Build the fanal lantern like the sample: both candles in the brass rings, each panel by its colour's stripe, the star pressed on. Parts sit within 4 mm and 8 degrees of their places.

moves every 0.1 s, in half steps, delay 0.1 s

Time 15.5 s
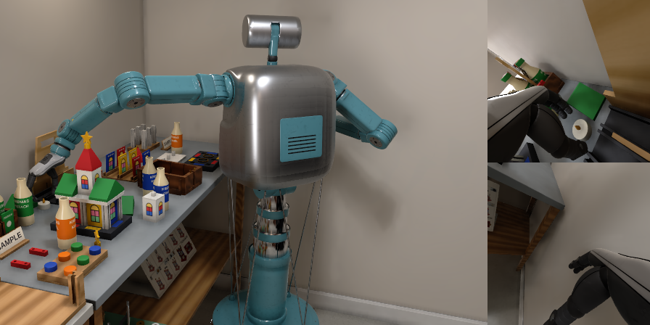C518 R581670779504600492452509587096t515488623i521606624m504606625e640620708 L341659619500600500564500577056t515489624i521418625m504418625e415570620

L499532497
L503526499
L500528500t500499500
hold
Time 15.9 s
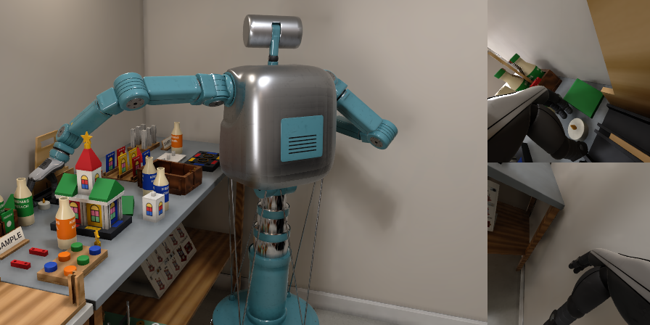C518 R582670779504600492452509587096t515488623i521606624m504606625e640620708 L340662619500600502563499577057t515490624i521418625m504418625e414572622

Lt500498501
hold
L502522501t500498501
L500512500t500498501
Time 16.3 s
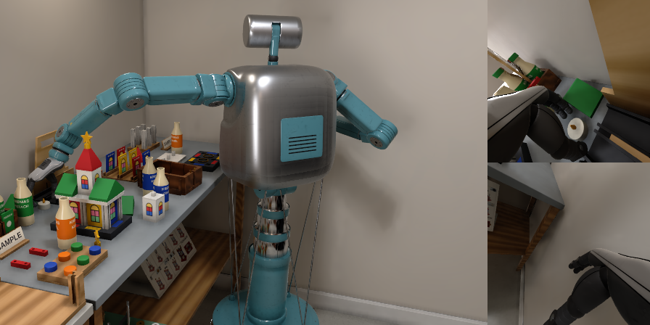C518 R581671779504600492452509587096t515488623i521606624m504606625e640620708 L340662619501600503563497577057t515489624i521418625m504418625e414572622

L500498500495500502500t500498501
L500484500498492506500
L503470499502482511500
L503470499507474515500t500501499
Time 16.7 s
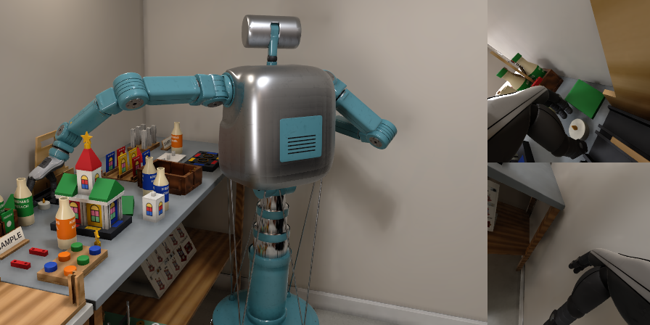C518 R581670779504600492452509587096t515488623i521606624m504606625e640620708 L340660619498600503560499580055t515487625i521418625m504418625e414572621

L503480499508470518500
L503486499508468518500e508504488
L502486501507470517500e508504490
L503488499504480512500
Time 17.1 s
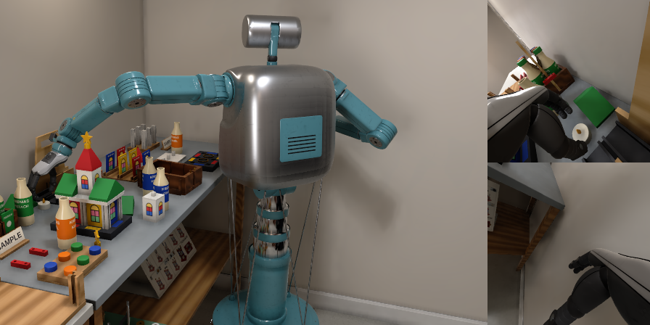C518 R581670779504600492452509587096t515488623i521606624m504606625e640620708 L340656619485599507541500591056t515488624i521418625m504418625e417570618

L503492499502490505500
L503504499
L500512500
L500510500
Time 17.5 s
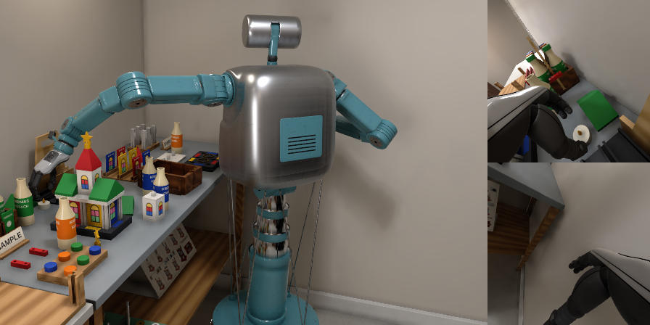C518 R581670779504600492452509587096t515488623i521606624m504606625e640620708 L341655619480598507534500594056t515489624i521418625m504418625e418570617

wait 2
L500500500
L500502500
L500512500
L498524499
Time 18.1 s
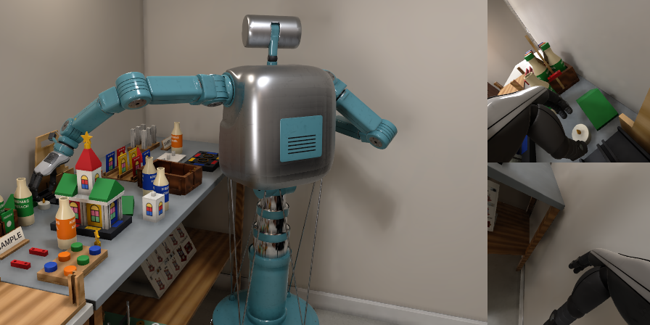C518 R581670779504600492452509587096t515488623i521606624m504606625e640620708 L341656619480598507535500594056t515489624i521418625m504418625e417570618

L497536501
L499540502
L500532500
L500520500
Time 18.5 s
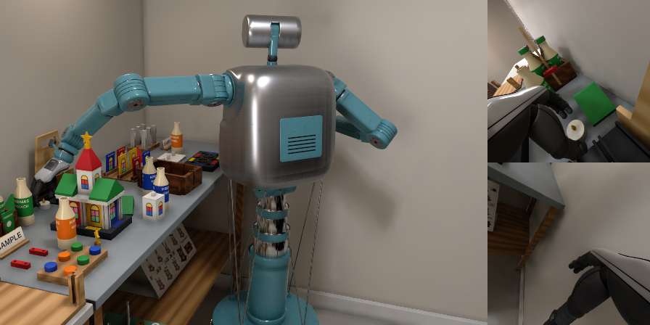C518 R581670779504600492452509587096t515488623i521606624m504606625e640620708 L340663619481598507535500594056t515489624i521418625m504418625e414573621

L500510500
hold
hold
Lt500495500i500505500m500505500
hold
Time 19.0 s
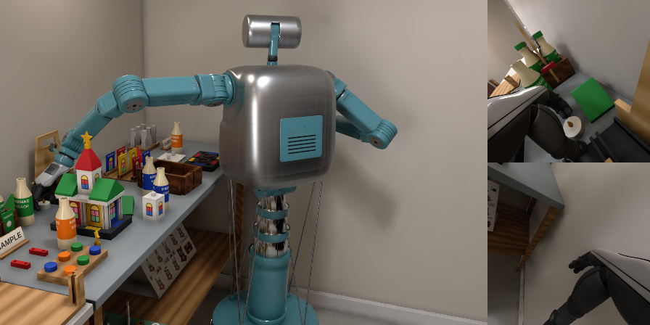C518 R581670779504600492452509587096t515488623i521606624m504606625e640620708 L340665619481598507535500594056t515489624i521418625m504418625e413574622

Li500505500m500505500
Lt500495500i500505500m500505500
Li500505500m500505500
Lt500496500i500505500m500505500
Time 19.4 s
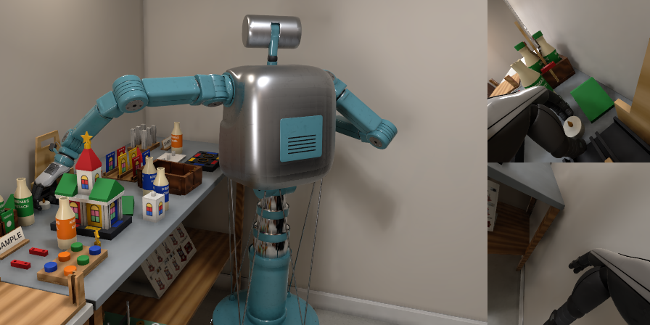C518 R581670779504600492452509587096t515488623i521606624m504606625e640620708 L340665619481598508535500594047t516485624i521424625m504423625e413574622

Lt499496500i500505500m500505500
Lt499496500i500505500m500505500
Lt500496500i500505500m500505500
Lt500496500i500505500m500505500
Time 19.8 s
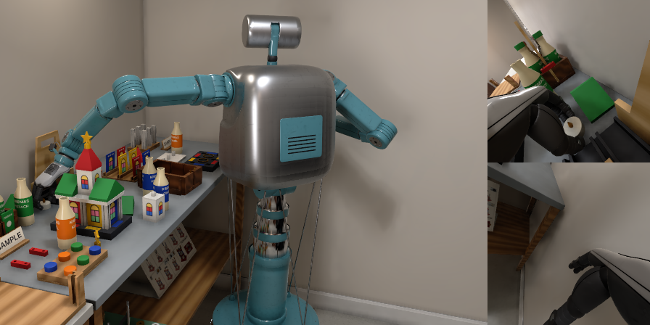C518 R581670779504600492452509587096t515488623i521606624m504606625e640620708 L340665619481598507535500594035t515480624i521431625m504430625e413574622

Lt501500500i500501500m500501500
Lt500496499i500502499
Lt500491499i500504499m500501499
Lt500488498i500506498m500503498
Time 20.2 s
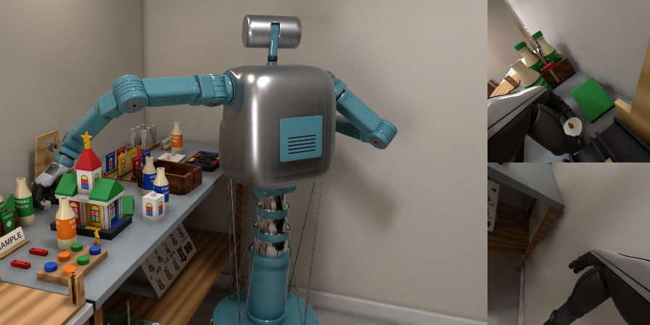C518 R581670779504600492452509587096t515488623i521606624m504606625e640620708 L340665619481598507535500594034t515480624i521432626m504432626e413574622

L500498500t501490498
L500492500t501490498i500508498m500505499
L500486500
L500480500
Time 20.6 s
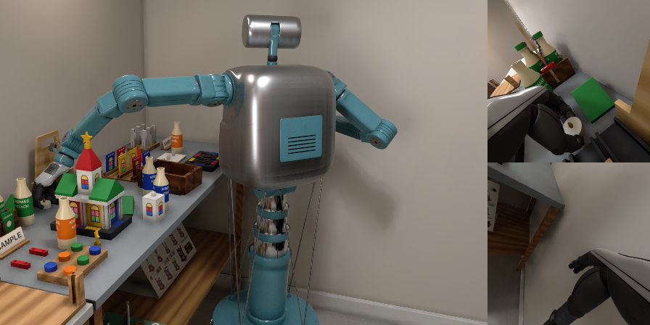C518 R581670779504600492452509587096t515488623i521606624m504606625e640620708 L340664619480598507535500594031t515478624i521432625m504432625e414573621

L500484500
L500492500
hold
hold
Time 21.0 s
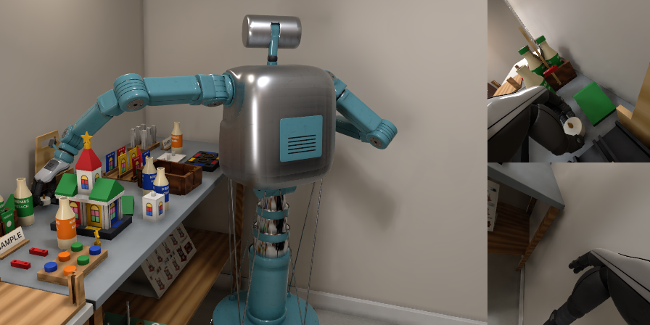C518 R581670779504600492452509587096t515488623i521606624m504606625e640620708 L340662619481598507535500594031t515479624i522433625m504432625e415572620

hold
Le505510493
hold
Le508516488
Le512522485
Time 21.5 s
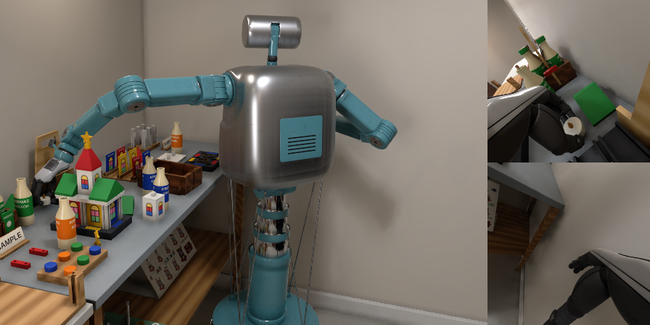C518 R581670779504600492452509587096t515488623i521606624m504606625e640620708 L340662619480598507535500594031t515479624i522433625m504432625e416574619

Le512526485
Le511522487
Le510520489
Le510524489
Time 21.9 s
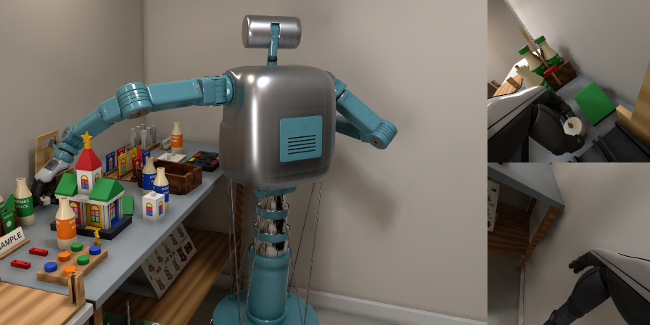C518 R581670779504600492452509587096t515488623i521606624m504606625e640620708 L340662619480598507535500594031t515479624i522433625m504432625e418578616

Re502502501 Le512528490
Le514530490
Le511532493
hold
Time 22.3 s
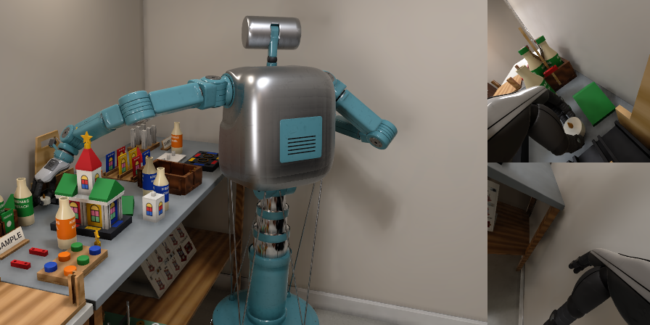C518 R581670779504600492452509587096t515488623i521606624m504606625e640620708 L340662619480598507535500594031t515479624i522433625m504432625e420584614

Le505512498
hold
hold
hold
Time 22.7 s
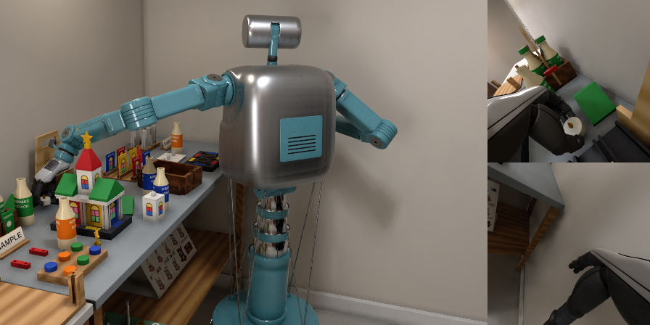C518 R581670779504600492452509587096t515488623i521606624m504606625e640620708 L340662619481598507534500594031t515479624i522433625m504432625e422587614

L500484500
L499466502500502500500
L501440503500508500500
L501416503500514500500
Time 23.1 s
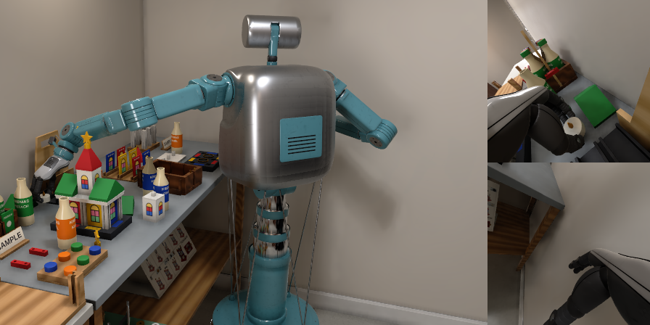C518 R581670779504600492452509587096t515488623i521606624m504606625e640620708 L340658619481598507535500594031t515479624i522433625m504432625e423587613

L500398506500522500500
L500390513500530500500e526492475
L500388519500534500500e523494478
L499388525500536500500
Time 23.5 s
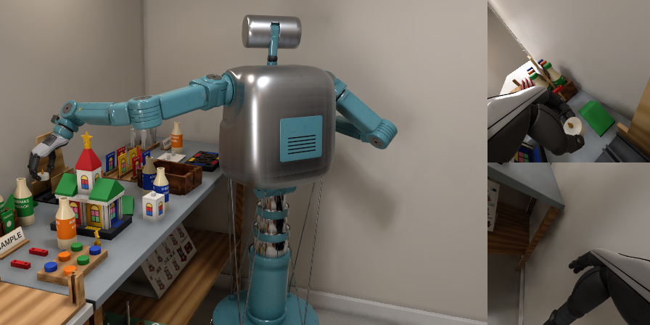C518 R581670779504600492452509587096t515488623i521606624m504606625e640620708 L341638621482598510549500587031t515479624i522433625m504432625e428584607

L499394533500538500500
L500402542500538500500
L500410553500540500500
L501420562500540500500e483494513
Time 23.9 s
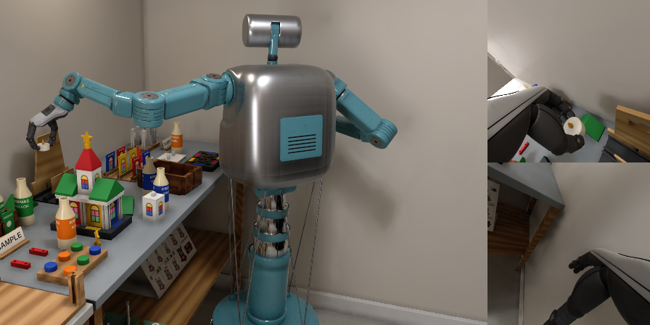C518 R581670779504600492452509587096t515488623i521606624m504606625e640619708 L341615628485598515571500571031t515479624i522433625m504432625e430581605

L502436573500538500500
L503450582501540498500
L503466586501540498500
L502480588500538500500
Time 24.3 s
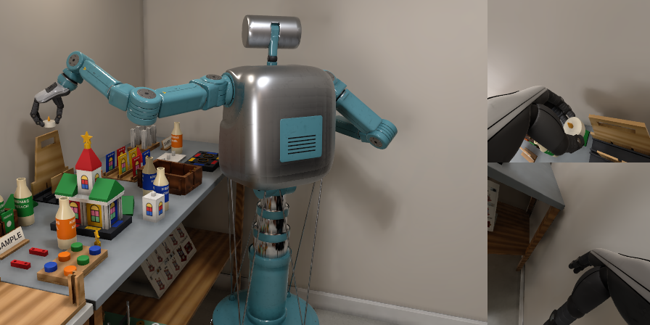C518 R581670779504600492452509587096t515488623i521606624m504606625e640620708 L341601643491598518588500547031t515479624i522433625m504432625e426579609

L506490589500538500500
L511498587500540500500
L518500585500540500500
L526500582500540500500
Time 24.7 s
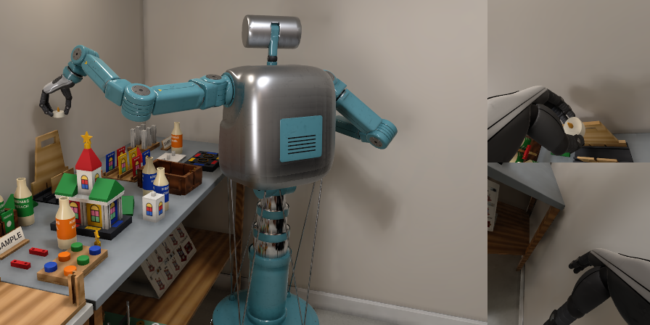C518 R581670779504600492452509587096t515488623i521606624m504606625e640620708 L343598662496598520598500520031t515479624i522433625m504432625e421578613

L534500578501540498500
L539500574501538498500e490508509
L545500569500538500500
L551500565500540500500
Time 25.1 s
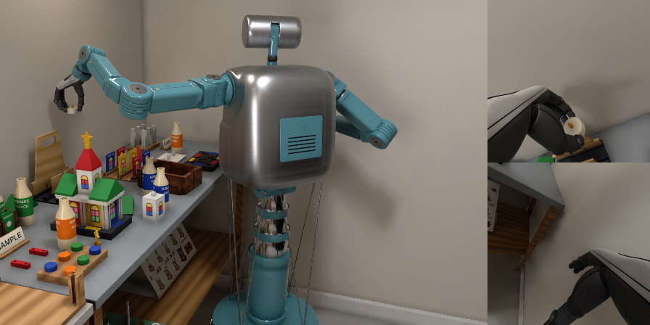C518 R581670779504600492452509587096t515488623i521606624m504606625e640620708 L350598679503598519600499490031t515479624i522433625m504432625e418578616

L555500560501540498500
L558500557501540498500
L561500556500538500500t500489498i499507499
L562500552500538500500
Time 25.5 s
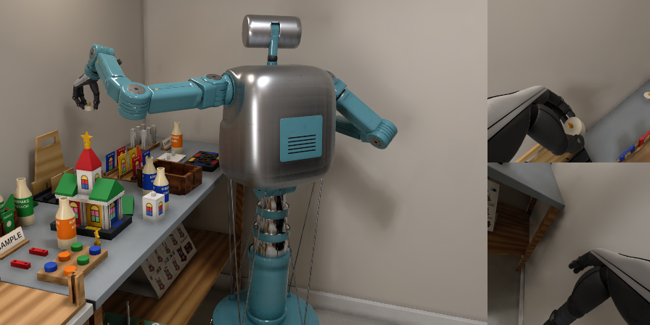C518 R581670779504600492452509587096t515488623i521606624m504606625e640620708 L364598693509598517591499458031t515479624i522433625m504432625e417578617

L565500549501540498500
L569500546501540498500e493504508
L569500544501540498500e492504510
L570500542500540500500e490504511
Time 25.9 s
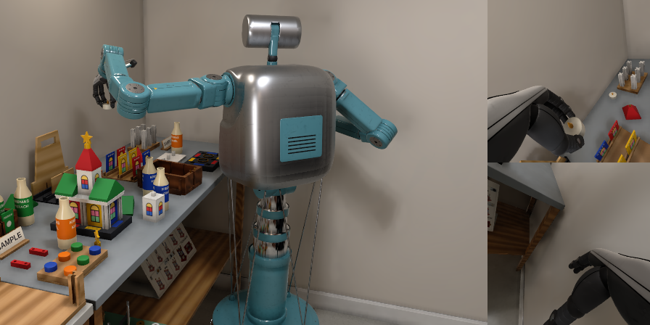C518 R581670779504600492452509587096t515488623i521606624m504606625e640620708 L378598703513598514575499434031t515479624i521433626m504432625e416578619

L571500540500540500500
L573498539501538498500
L576500538501538498500
L576500538500540500500
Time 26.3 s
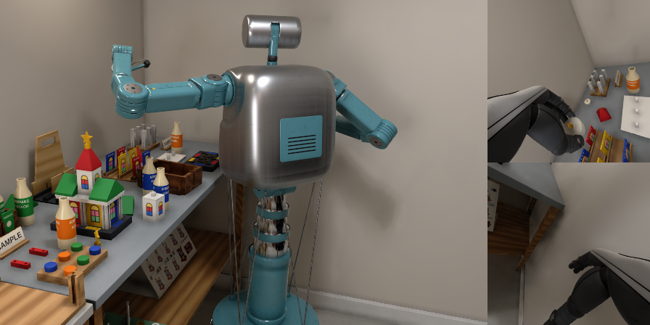C518 R581670779504600492452509587096t515488623i521606624m504606625e640620708 L394598712517598509553499415031t515479624i521433626m504432625e414578622

L576500536500540500500
L578500537500540500500
L579502535500540500500
L581506535499538497500
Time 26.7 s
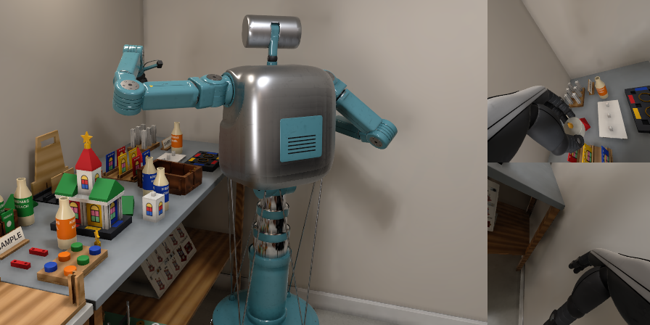C518 R581670779504600492452509587096t515488623i521606624m504606625e640620708 L409598718518598504530499404031t515479624i521433626m504432625e411576626

L581510535499538497500
L583514536500540500500
L583522536500540500500
L583530536500540500500
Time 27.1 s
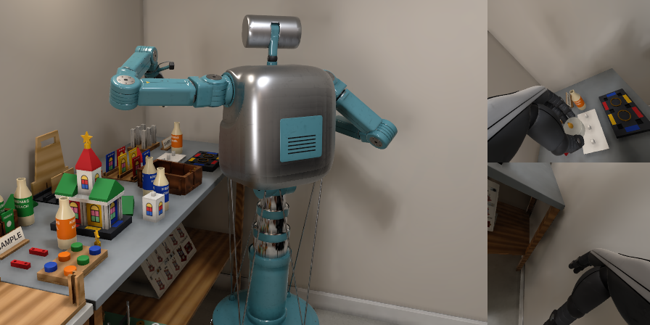C518 R581670779504600492452509587096t515488623i521606624m504606625e640620708 L429600727518598497497498400031t515479624i521433626m504432625e405573637

L581538535501538498500
L581546535501538498500e478494567
L577560534500538500500e483496572
L571570532502538501500
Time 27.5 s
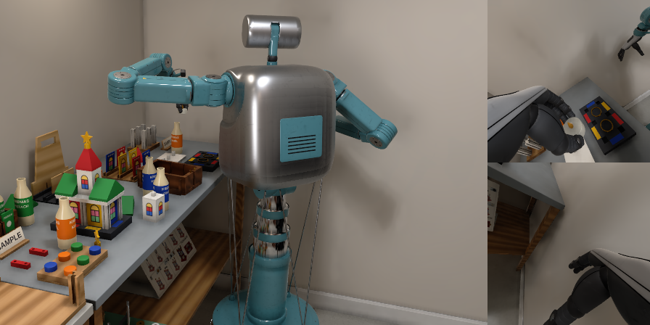C518 R581670779504600492452509587096t515488623i521606624m504606625e640620708 L446609734517598492469497405031t515479624i521433626m504432625e401572652

L563584527502538501500
L553592523500538500500
L545602518500536500500
L535604515500534500500
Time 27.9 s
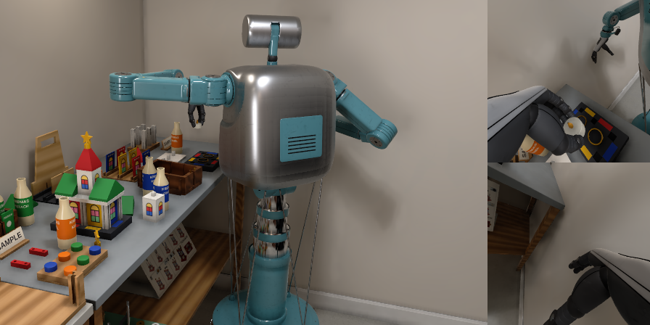C518 R581670779504600492452509587096t515488623i521606624m504606625e640620708 L459628739514598487443497418031t515479624i521433626m504432625e399578667

L524598511503528499500e505536546
L514588507503522499500
L508570503500514500500
L504552501
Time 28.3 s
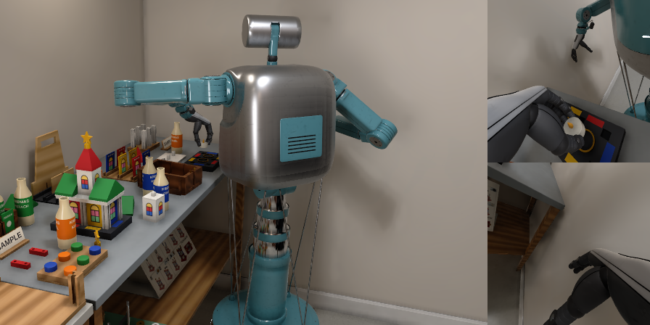C518 R581670779504600492452509587096t515488623i521606624m504606625e640620708 L464648741512598485428498430031t515479624i521433626m504432625e400586676

L500536500500502500500
L500524500
L499516502502500501500
L500512500
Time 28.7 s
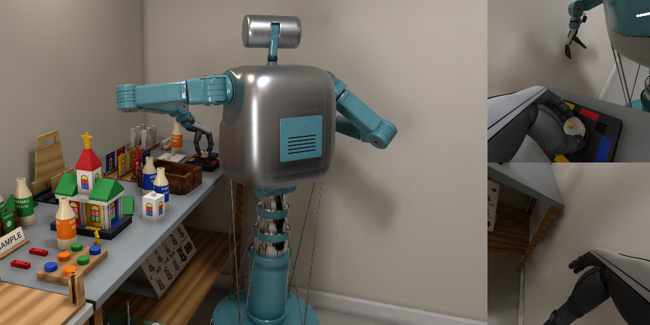C518 R581670779504600492452509587096t515488623i521606624m504606625e640620708 L464655741511598485427498432031t515479624i521433626m504432625e401588677

hold
L500502500
hold
hold
hold
